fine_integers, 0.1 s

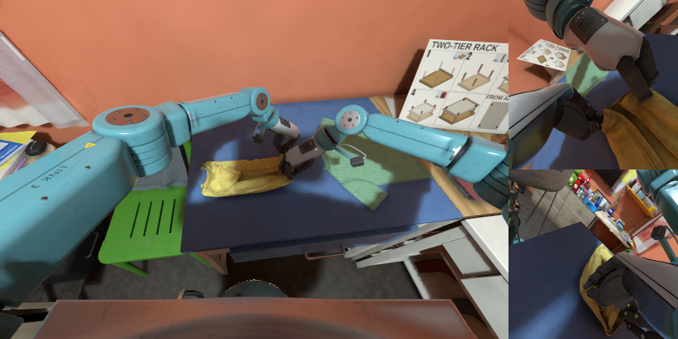R 470 -120 837, 0 6 -100, -12 99 6, 0, tips 12 45 121, 22 53 124, 3 56 125. L 569 -102 838, 0 0 -100, -18 98 0, 0, tips 12 -39 122, 21 -43 123, 4 -44 124. Base. Head 0 55. Camera 155 0 1315, 57 0 -82, 0 -100 0
47000,-11954,83734,-1868,31340,889,0,1170,4548,12136,2205,5262,12420,349,5634,12527,56878,-10186,83756,-2838,31275,44,0,1240,-3906,12237,2098,-4322,12312,360,-4373,12372,0,0,0,-10,9586

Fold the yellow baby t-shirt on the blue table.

46998,-11946,83721,-1871,31341,891,0,1892,6984,10868,1917,3370,11515,457,4455,11989,56863,-10372,83456,-3391,31299,193,0,1906,-6732,10820,1745,-2506,11259,559,-3551,11882,1,-2,0,-21,9584
